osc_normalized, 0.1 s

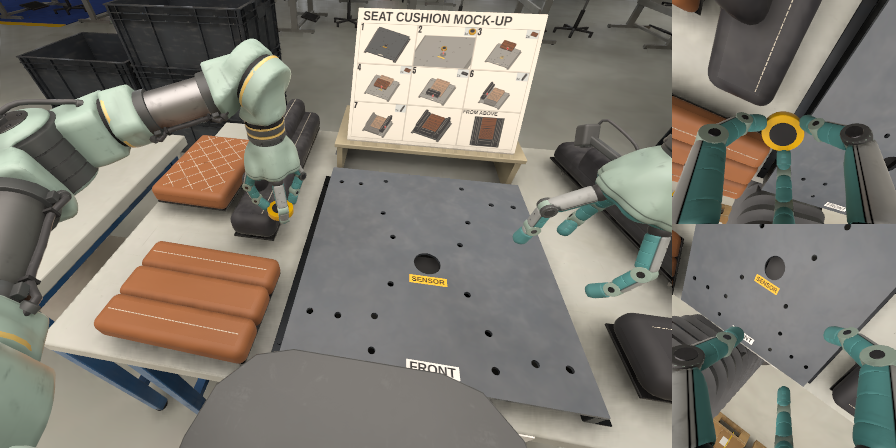R 404 -244 213, 0 29 -96, 1 -96 -29, 100, tips 0 -58 146, 50 29 147, -50 29 147. L 513 187 128, 1 0 -100, 83 -55 1, 43, tips 0 28 146, 26 -15 146, -26 -15 146. Base. Head 9 46. Camera 106 12 524, 68 11 -72, 16 -99 0

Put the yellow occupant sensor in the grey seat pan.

[0.000, 0.000, 0.000, 0.000, 0.000, 0.000, -0.41, 0.000, 0.000, 0.000, 0.000, 0.000, 0.000, 0.000, 0.000, 0.000, -0.007, -0.148, 0.001, 0.000, 0.000, 0.000, 0.61, 0.000, 0.000, 0.000, 0.000, 0.000, 0.000, 0.000, 0.000, 0.000, 0.000, 0.000, 0.000, 0.000, 0.000]
